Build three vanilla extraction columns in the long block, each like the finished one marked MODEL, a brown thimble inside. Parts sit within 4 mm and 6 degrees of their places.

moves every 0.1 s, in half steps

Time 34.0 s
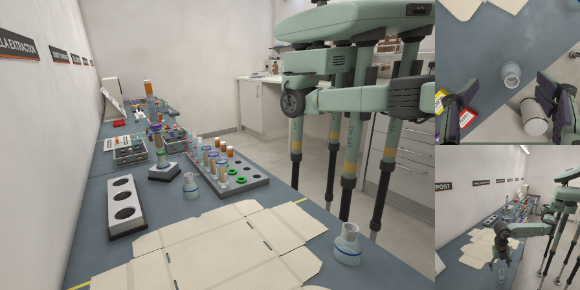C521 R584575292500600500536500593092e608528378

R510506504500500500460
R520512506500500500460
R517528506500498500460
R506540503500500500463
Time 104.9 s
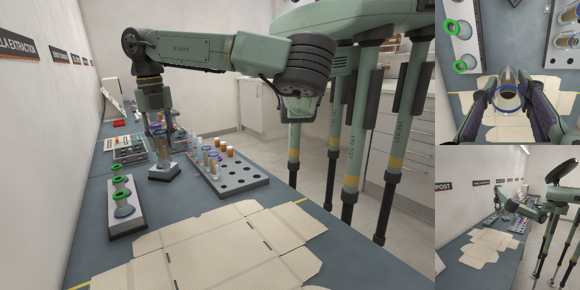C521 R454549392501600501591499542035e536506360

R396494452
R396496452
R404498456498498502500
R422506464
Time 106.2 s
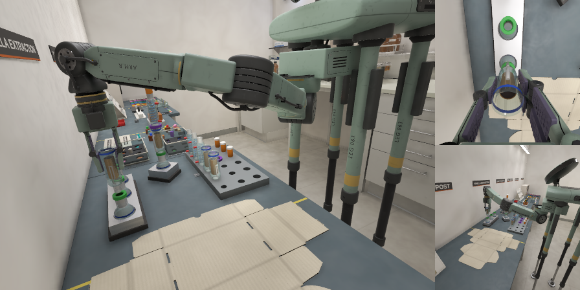C521 R426554379500600500590500543035e514512368

R504508500
R502510498
R500510500
R500510500
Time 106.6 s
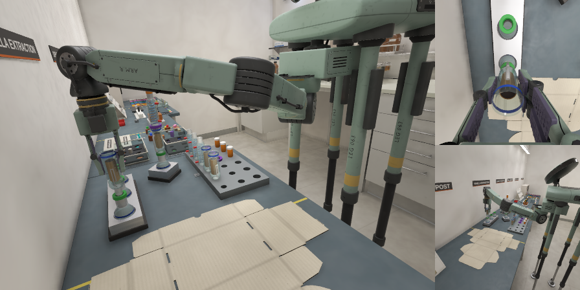C521 R426557379500600500590500543035e514513368

R500510500
R500510500
R500510500
R500510500
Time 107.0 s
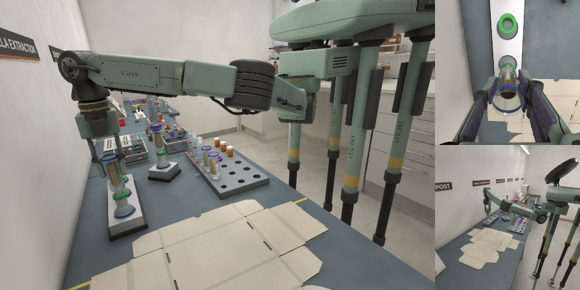C521 R426559379500600500590500543035e514514367

R500510500
R500510500
R500510500
R500510500
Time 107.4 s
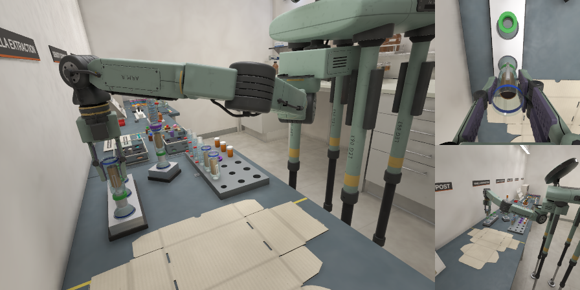C521 R426561379500600500590500543035e515515367

R500508500
hold
hold
hold
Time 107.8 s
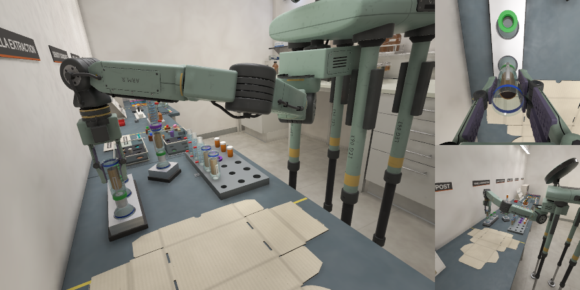C521 R426562379500600500590500543035e515515366

R500500500500500500512
hold
hold
hold
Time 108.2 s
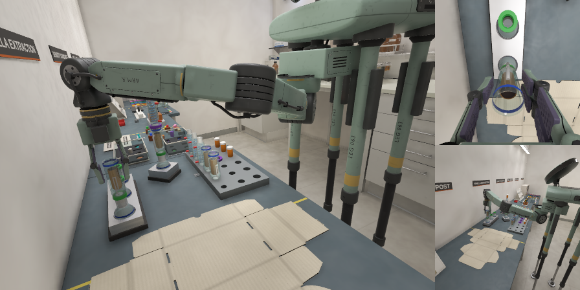C521 R426562379500600500590500543047e515515366

hold
hold
R500486500
R500464502
R500436502
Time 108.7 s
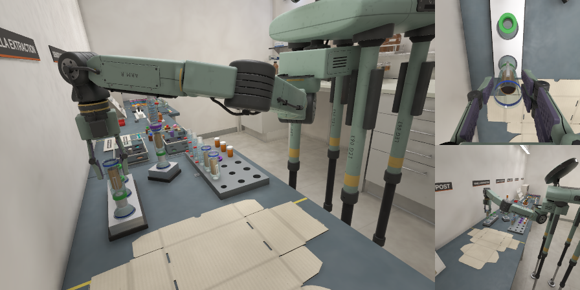C521 R426557379500600500590500543047e514514367

R500410500
R508410504
R520434514
R538470530500500500505
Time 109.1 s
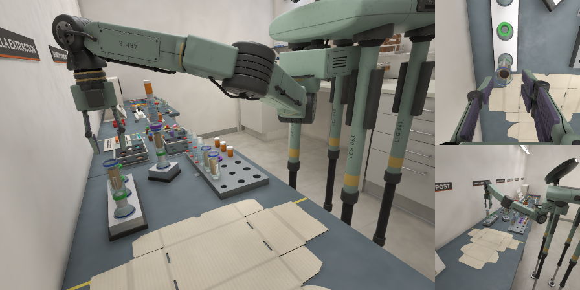C521 R429542381500600500590500543048e515506370

R560504546
R576526556e566492466
R586534564
R592538570502502498500
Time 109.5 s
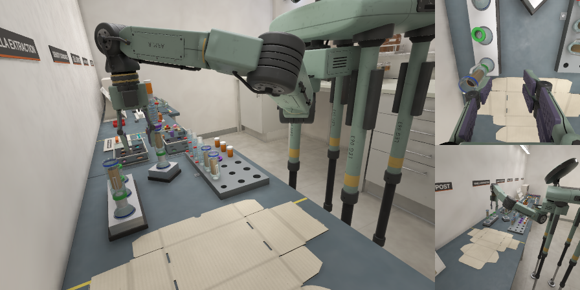C521 R445547393499600499590501543052e527504364

R592536570
R592536570
R592536568
R592538570e538522478
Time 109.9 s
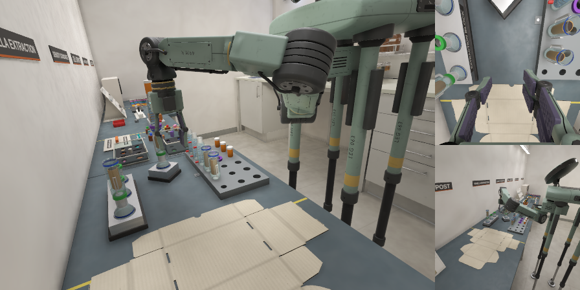C521 R464554407500600499591501542052e538504360

R590536568502502498500e524536476
R590536568e520528482
R590536568
R582532564
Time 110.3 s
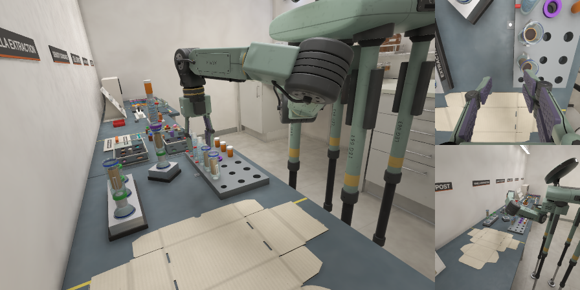C521 R482561421500600499591500541052e544509356

R564524550
R540516530
R518508514
R504502504502502500500
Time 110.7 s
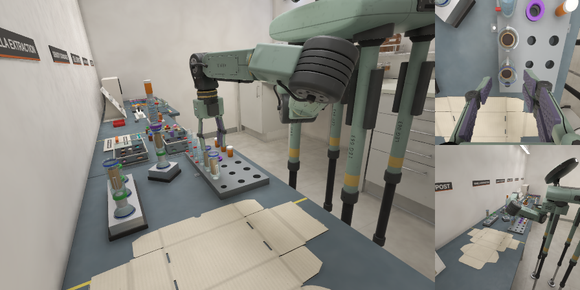C521 R489564426500600500591500541052e545509356

hold
R500500500500500500500
R500508500
R498524502
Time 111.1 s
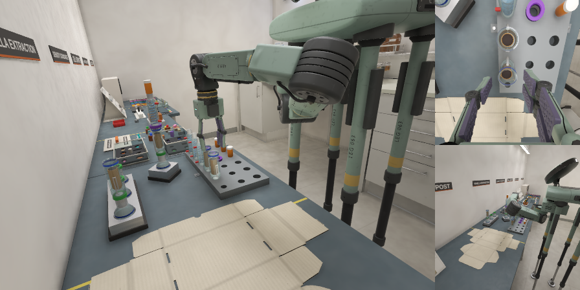C521 R489564426500600500591500541052e545509356

R498542502
R500556500
R502560500
R500554500
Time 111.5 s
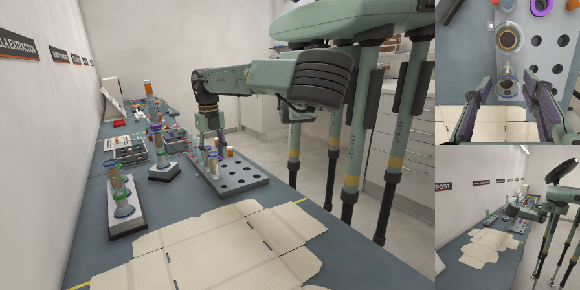C521 R489575427500600500591500541052e544513355

R500542500
R500530500
R500518500
hold
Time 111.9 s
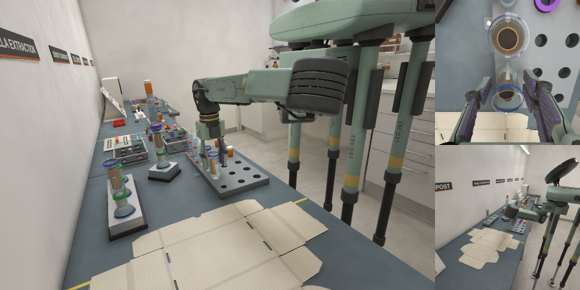C521 R489582427500600500591500541053e543515354

R500502500
hold
R500500500500500500479
hold
hold
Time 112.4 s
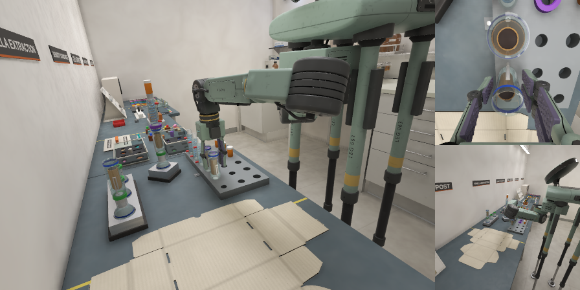C521 R489582427500600500591500541045e543515354

hold
hold
hold
hold
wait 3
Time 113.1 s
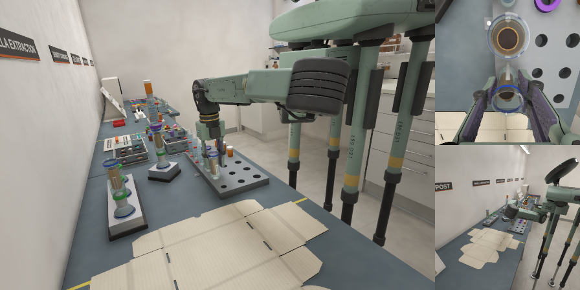C521 R489582427500600500591500541035e543515354

R500480500
R500454500
R500426500
R496410498
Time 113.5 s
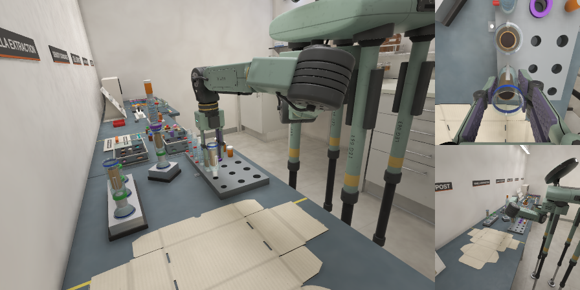C521 R489571427500600500591500541035e544512355

R484404494
R468406488
R444426482
R420442474
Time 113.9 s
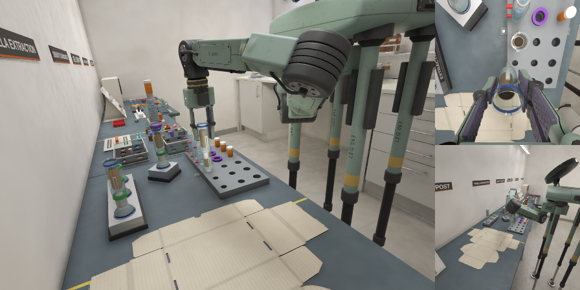C521 R481554424500600500591500541035e543506358

R402466468
R394482464
R392492462498498502500
R392494462
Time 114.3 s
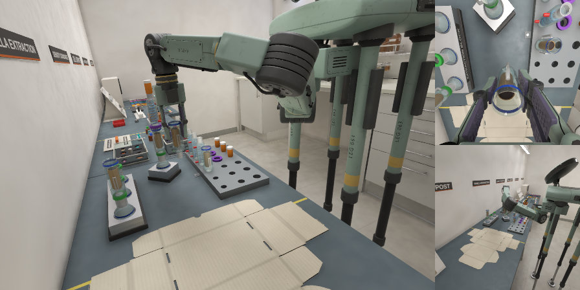C521 R462550417501600500591499541035e531505362

R390494462
R392494464500498502500
R394494464
R392494462
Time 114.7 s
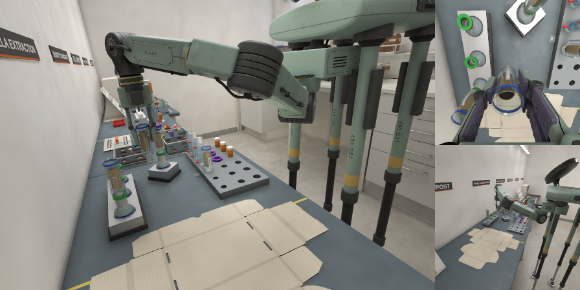C521 R437548409501600501591499542035e517507368

R392496464
R398498466498498502500
R416506472
R440518480
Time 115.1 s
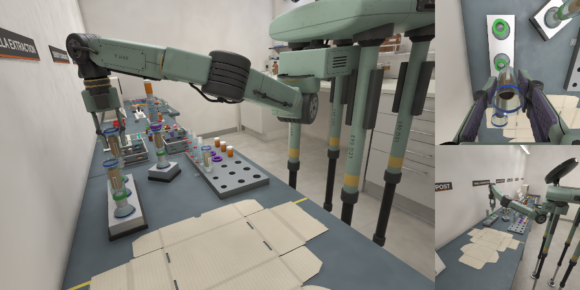C521 R418548403501600501590499543035e503509378

R468532490
R486540494
R498530498
hold
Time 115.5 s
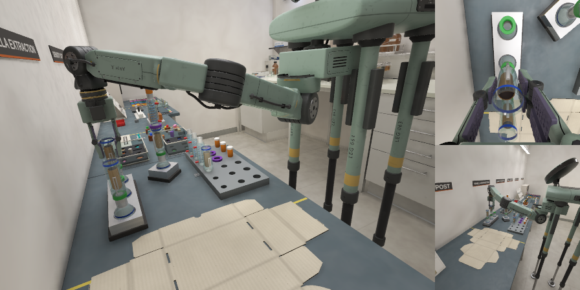C521 R416555401500600500590500543035e501512379

hold
hold
R500502500
R500506500
R500508500
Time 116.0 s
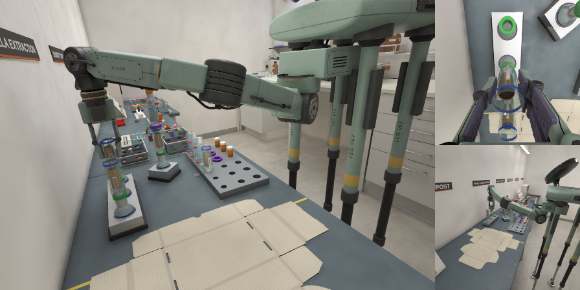C521 R416555402500600500590500543035e501513379

R500508500
R500510500
R502510500
R502510500
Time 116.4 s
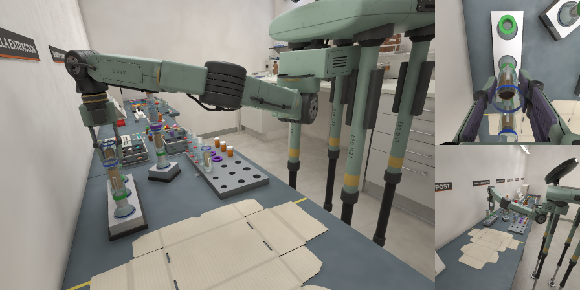C521 R416557402500600500590500543035e501513378

R500510500
R500510500
R500510500
R500510500
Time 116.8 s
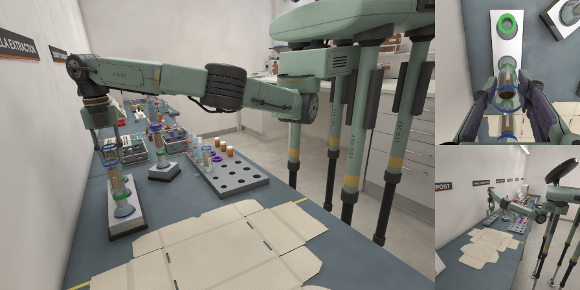C521 R416559402500600500590500543035e501514378

R500510500
R500510500
R500510500
R500508500
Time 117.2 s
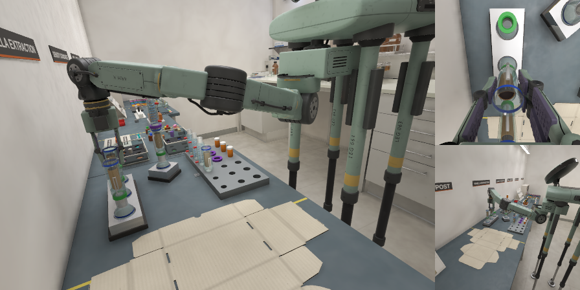C521 R416561402500600500590500543035e501515377

hold
hold
hold
R500500500500500500512
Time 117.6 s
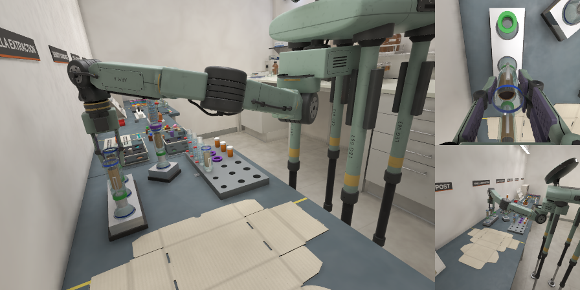C521 R416562402500600500590500543036e501516377

hold
hold
hold
R500488500
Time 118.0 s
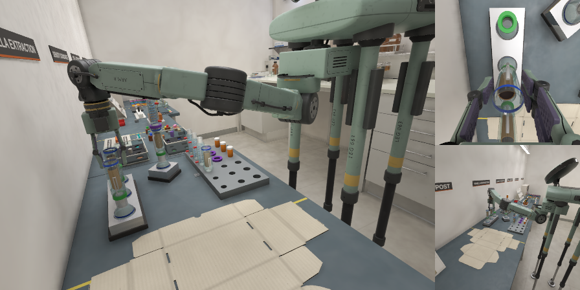C521 R416562402500600500590500543048e501516377

R500470500
R500442500
R500418500
R506412502
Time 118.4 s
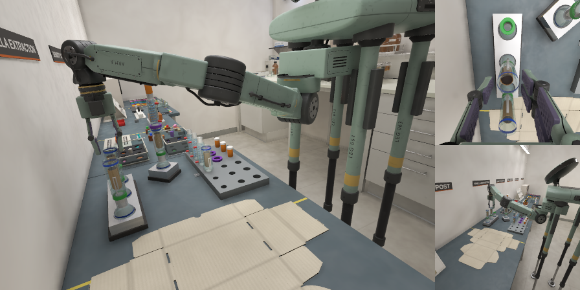C521 R416549402500600500590500543048e501511380

R516430504
R532460506500500500505
R556490510
R576516516
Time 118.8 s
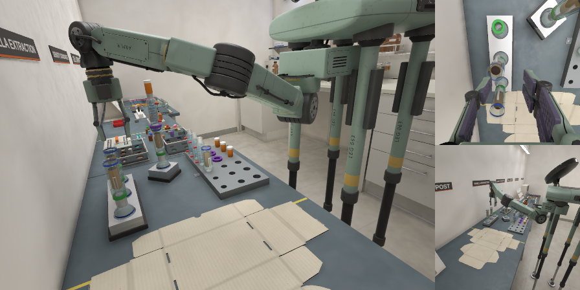C521 R424542403500600500590500543053e505506378

R592528522500502500500
R598534530
R600534536
R598532542
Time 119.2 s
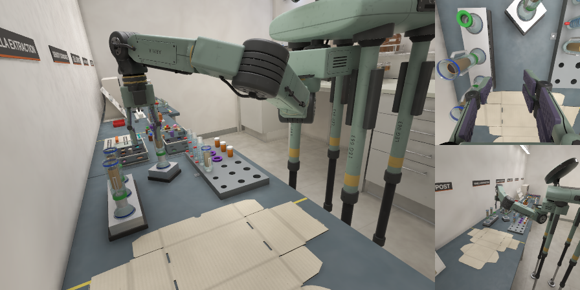C521 R444549410499600499591501542053e520506367

R592532548
R588532554502502498500
R588534560
R584534564
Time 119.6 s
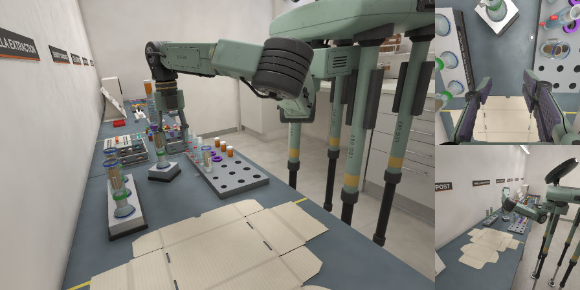C521 R462555421499600500591501541053e529507362

R582534572e506514492
R574532574500502498500e486524496
R570530578e476518502
R558526570
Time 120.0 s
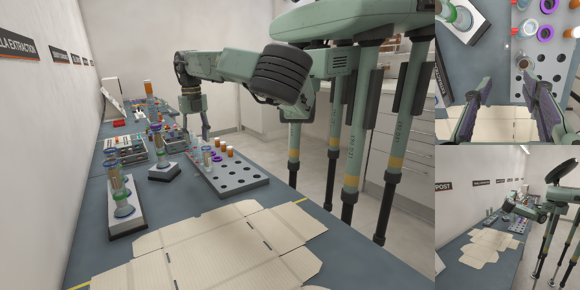C521 R477562436499600499591501541053e528509361

R544520554
R526512534
R512506514
R504502504
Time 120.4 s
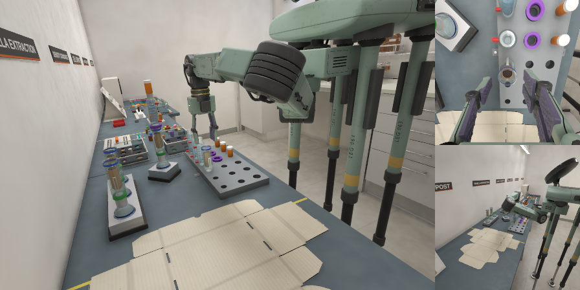C521 R482564442500600499591501541053e526508363

R500500500
hold
hold
R498516500
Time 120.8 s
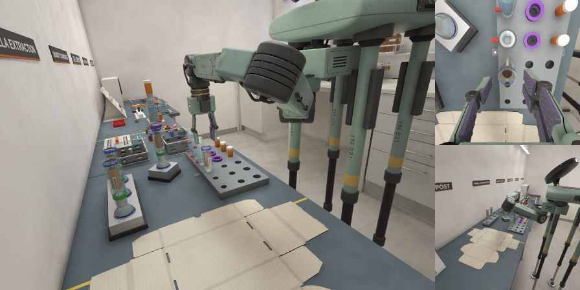C521 R482564442500600500591500541053e526508363

R498534500
R498550500
R498558500
R500558500
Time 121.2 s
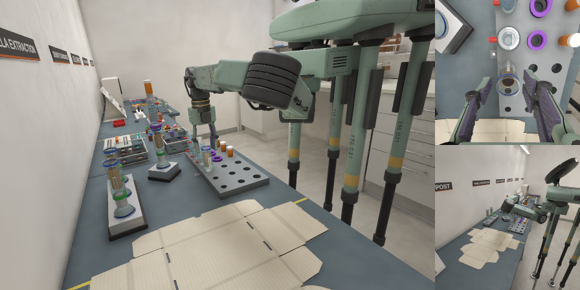C521 R482575442500600500591500540053e524512362

R502550500
R500536500
R500526500
R500512500
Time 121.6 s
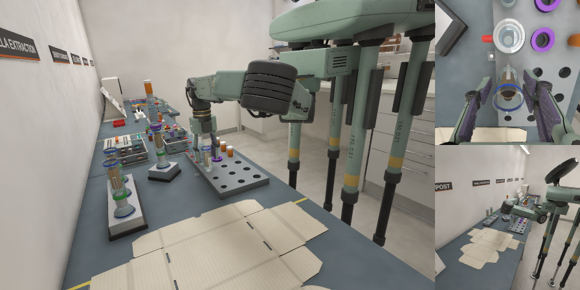C521 R482582442500600500591500541053e523515362

hold
R500500500
R500500500500500500479
hold
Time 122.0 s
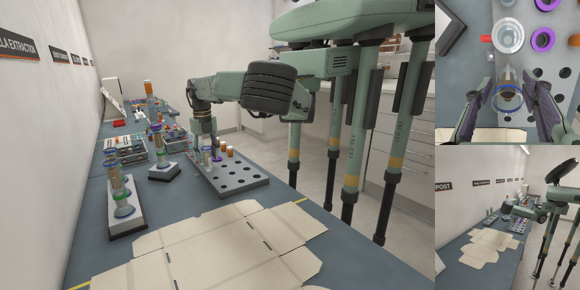C521 R482582442500600500591500541048e523515362

hold
hold
hold
hold
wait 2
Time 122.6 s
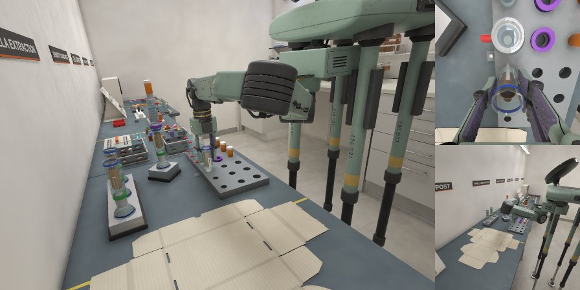C521 R482582442500600500591500541035e523515362

R500478500
R500452500
R498424498
R496410496
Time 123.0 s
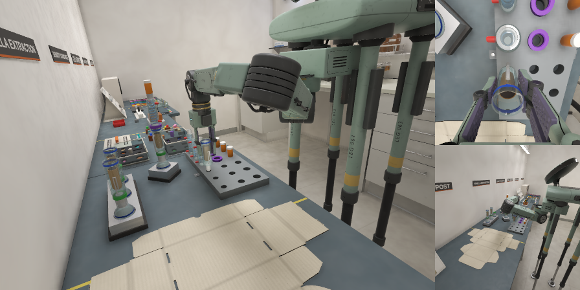C521 R482573442500600500591500541035e524511362

R488422486
R476446472
R454476448
R436492432
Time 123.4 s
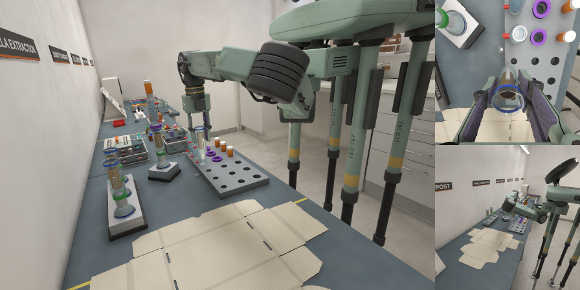C521 R477561436500600500591500540035e527509362

R424490426500498500500
R416476428
R408462438
R406456450
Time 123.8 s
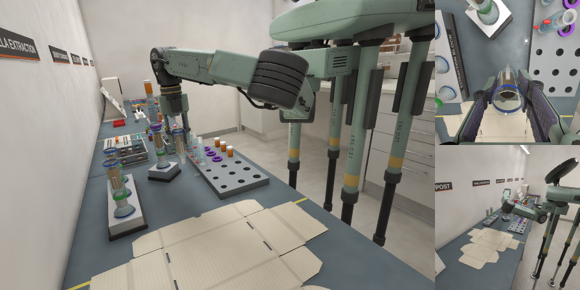C521 R460557422501600501591499541035e526511362

R400452460
R398452472498498502500
R394450486
R392452498
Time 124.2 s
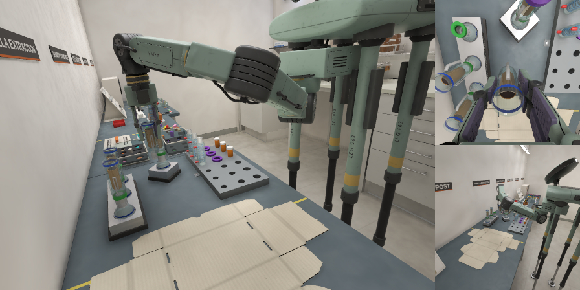C521 R439547415501600501591499542035e514508370

R394456510
R392464520
R396490530498498502500
R402518536
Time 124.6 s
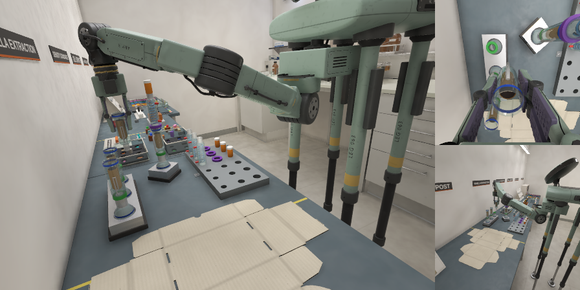C521 R418540418501600501590499543035e497506387

R420544532
R438554528
R466558516
R486552508
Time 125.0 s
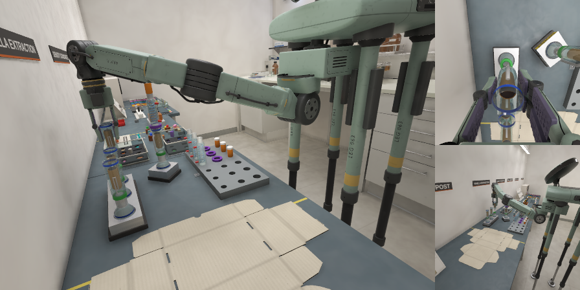C521 R405550424501600500590499543035e488512397

R498532502
R498510502
R500500502
hold
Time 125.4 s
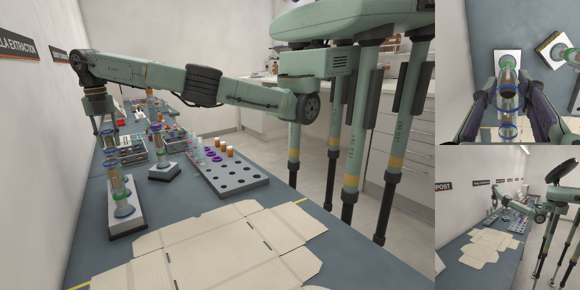C521 R405554424500600500590500543035e488514396

hold
R500504500
R500508500
R500512500
